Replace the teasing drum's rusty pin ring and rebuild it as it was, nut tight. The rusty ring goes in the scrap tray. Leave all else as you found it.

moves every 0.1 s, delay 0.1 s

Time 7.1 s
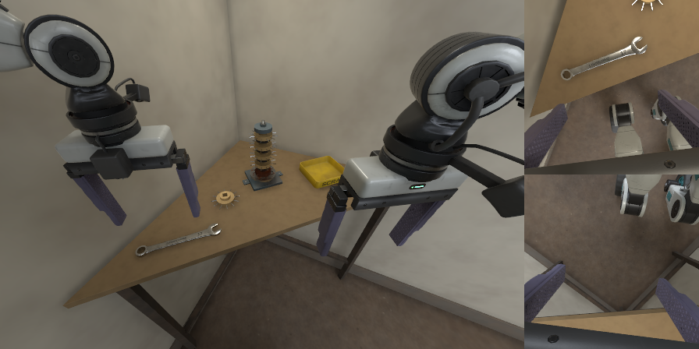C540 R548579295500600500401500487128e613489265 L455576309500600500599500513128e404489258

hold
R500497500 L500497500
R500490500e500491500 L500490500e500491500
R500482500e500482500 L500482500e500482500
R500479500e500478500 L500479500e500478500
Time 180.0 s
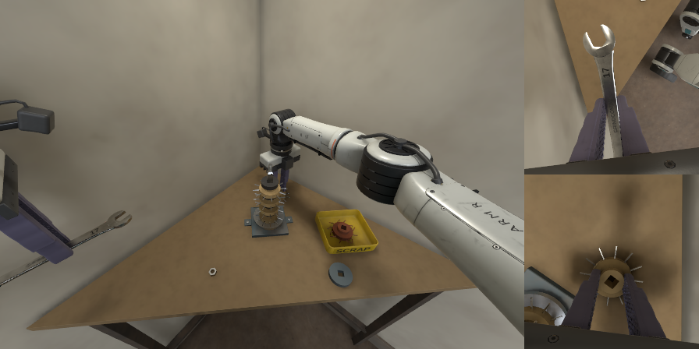C540 R520624374500600500583500556032e555547308 L423575291500600500570500429017e374514234

R500463500
R500453499
R500448499
R500447497
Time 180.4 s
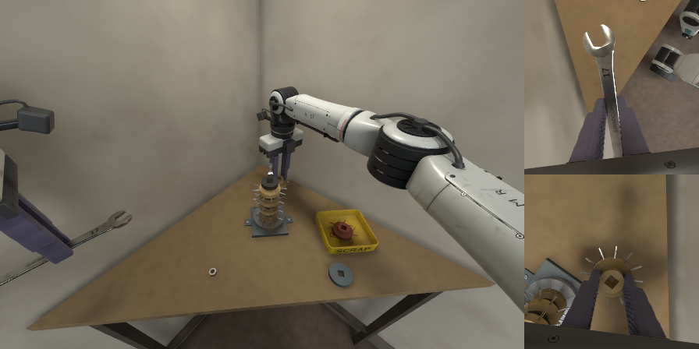C540 R520607374500600500583500556032e558540309 L423575291500600500570500429017e374514234

R498445494
R497443491
R496442487
R495443482
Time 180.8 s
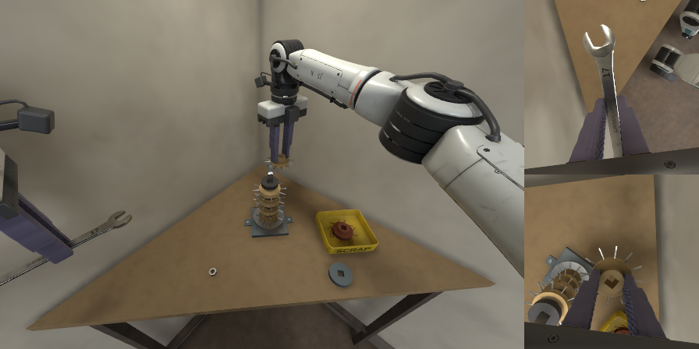C540 R519585372500600500583500556032e558528308 L423575291500600500570500429017e374514234

R492452474
R489464465
R487481459
R487496458
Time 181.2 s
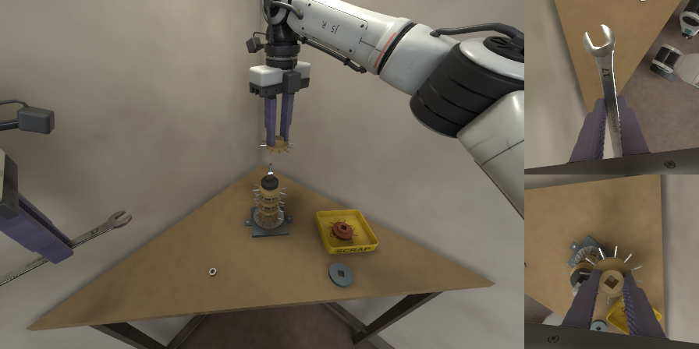C540 R515564361500600501583499556032e563517306 L423575291500600500570500429017e374514234

R489504465
R492505475
R495504487
R498502496
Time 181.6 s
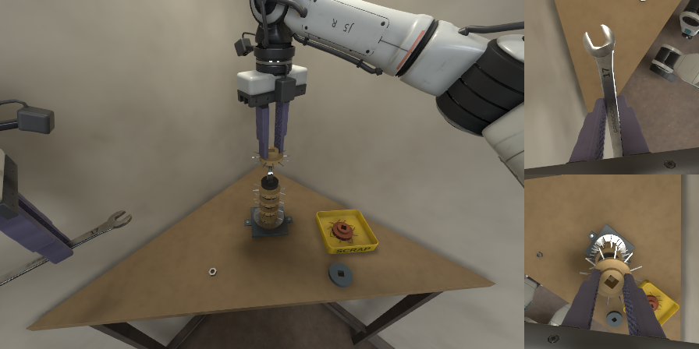C540 R510564345501600500583499556032e571516305 L423575291500600500570500429017e374514234

hold
hold
R499508500500499501500
R499517500
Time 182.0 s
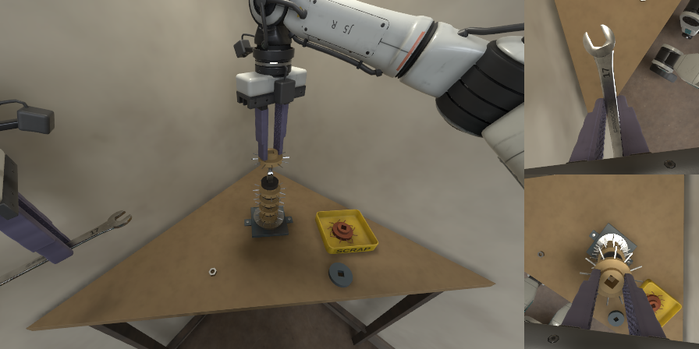C540 R510564345500600500583500556032e571517305 L423575291500600500570500429017e374514234

R501522500
R500523500
R500524500
R500524500
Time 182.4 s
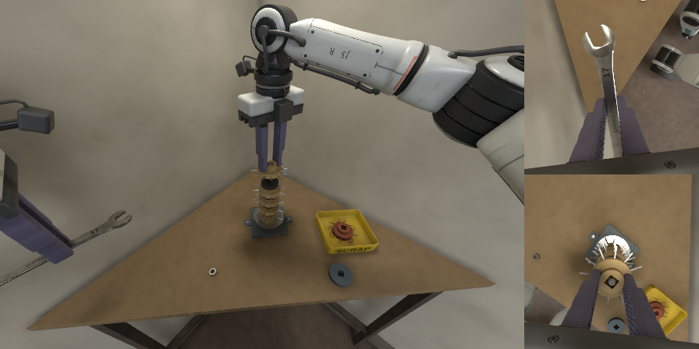C540 R510573345500600500582500557032e573521306 L423575291500600500570500429017e374514234

R499518500
R499509500500500500518
hold
R499501500
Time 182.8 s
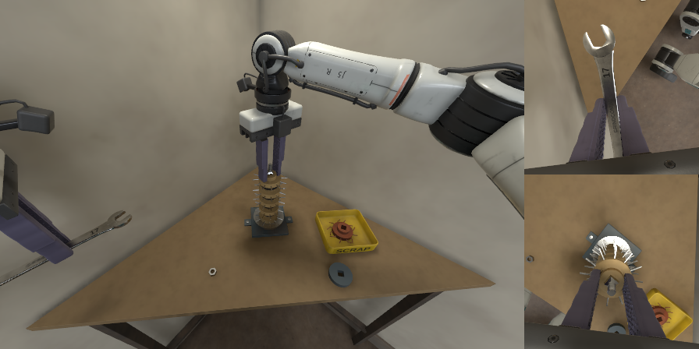C540 R510580345500600500582500557032e574525307 L423575291500600500570500429017e374514234

hold
hold
hold
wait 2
R501490500
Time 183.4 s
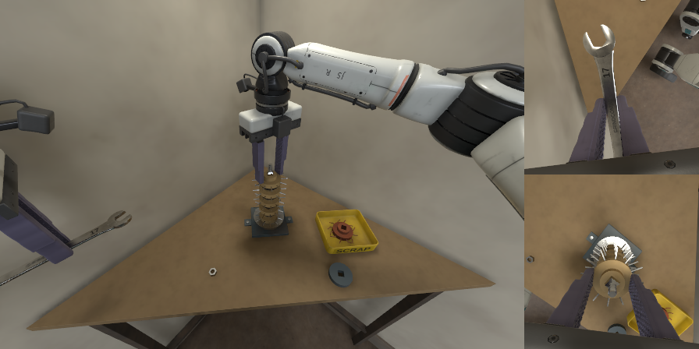C540 R510581345500600500582500557050e574525307 L423575291500600500570500429017e374514234

R503481497
R511478484e516485494
R522482470500500500536e532488491
R531497463
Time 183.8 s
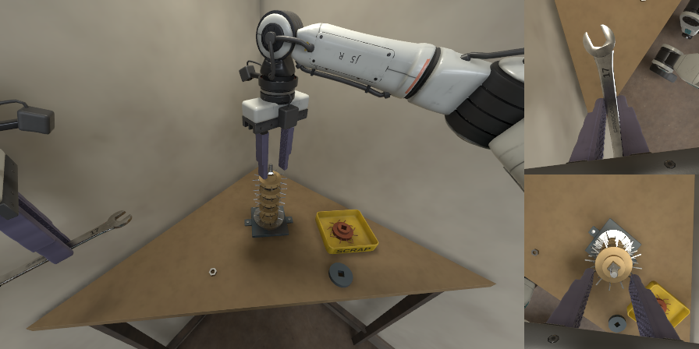C540 R513573340500600500582500557050e577521306 L423575291500600500570500429017e375514234

R535514461
R536530466
R534540471
R534545473
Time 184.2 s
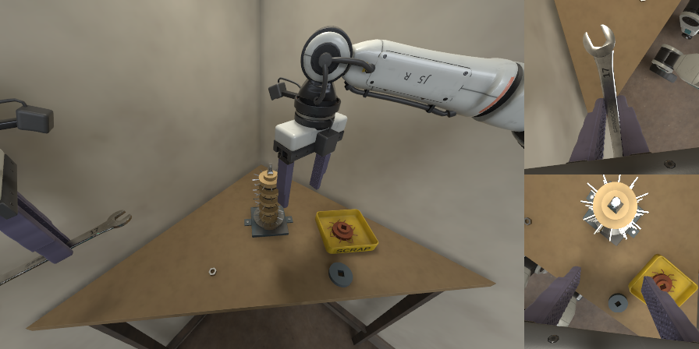C540 R528581324499600501582500557086e596523301 L423575291500600500570500429017e374514234

R533544473
R533543473
R532543473
R531541475
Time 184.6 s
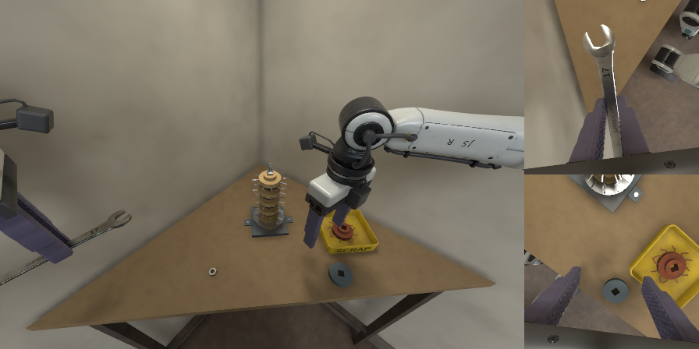C540 R542600313499600500582500557086e613534292 L423575291500600500570500429017e374514234

R528537478e524511476
R521528483e519507481
R514518488
R507509494
